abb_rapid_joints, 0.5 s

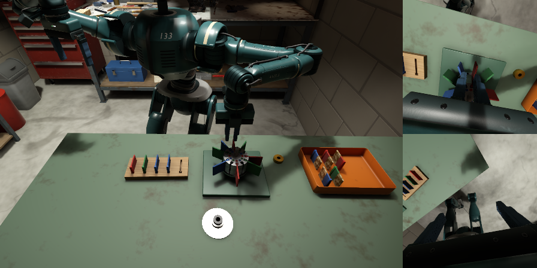R joints 123 43 -85 112 -57 106 -106, 344 -157 309, 0 0 -100, 0 -100 0, 110. L joints 82 96 -76 131 95 -94 -122, 294 383 116, -1 0 -100, -38 92 0, 16. Torso joints 340. Base. Camera 801 503 598, -67 -30 -67, -41 91 0
T_ROB_R: MoveAbsJ [122.7,43.5,-84.8,111.8,-56.7,105.6,-105.9], vmax, fine, tool0;
T_ROB_R: g_MoveTo 110.0;
T_ROB_L: MoveAbsJ [81.8,95.6,-76.1,130.5,94.8,-94.1,-122.2], vmax, fine, tool0;
T_ROB_L: g_MoveTo 15.7;
Set_torso [340.5];
Set_base [0.0,0.0,0.0];

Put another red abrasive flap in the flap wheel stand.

T_ROB_L: MoveAbsJ [86.4,68.0,-76.8,124.8,94.9,-99.0,-99.4], vmax, fine, tool0;
Set_base [-0.2,-0.1,0.0];
